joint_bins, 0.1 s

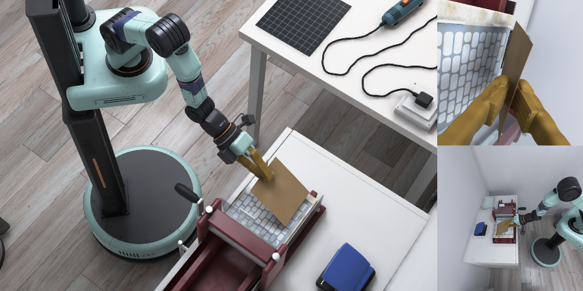R joints 54 43 121 -12 -41 94, 347 -340 968, 60 -59 -53, 38 -38 85, 1. Torso joints 771. Camera 157 -972 2344, 6 47 -88, 99 -14 -1

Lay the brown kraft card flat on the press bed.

134 132 123 119 132 132 1 128
